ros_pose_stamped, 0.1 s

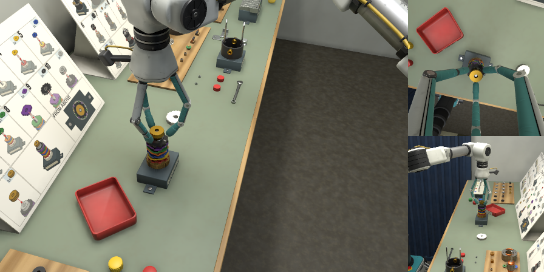R 620 -118 127, 0 0 -100, -18 -98 0, 36, tips 0 -24 200, 21 12 199, -21 12 200. Base. Camera 377 392 643, 19 -70 -68, -95 -31 5
pose: {position: {x: 0.6196, y: -0.1175, z: 0.1270}, orientation: {x: 0.996, y: -0.090, z: -0.001, w: 0.001}}
gripper: {position: 0.0358}
thumb: {thumb_x: 0.0000, thumb_y: -0.0242, thumb_z: 0.1998}
index: {index_x: 0.0210, index_y: 0.0119, index_z: 0.1991}
middle: {middle_x: -0.0214, middle_y: 0.0121, middle_z: 0.1999}
base: {forward: 0.0000, left: 0.0000, turn_left: 0.000}

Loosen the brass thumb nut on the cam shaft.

pose: {position: {x: 0.6195, y: -0.1179, z: 0.1267}, orientation: {x: 0.997, y: -0.081, z: -0.001, w: 0.001}}
gripper: {position: 0.0282}
thumb: {thumb_x: 0.0000, thumb_y: -0.0182, thumb_z: 0.1998}
index: {index_x: 0.0170, index_y: 0.0099, index_z: 0.2001}
middle: {middle_x: -0.0164, middle_y: 0.0092, middle_z: 0.1999}
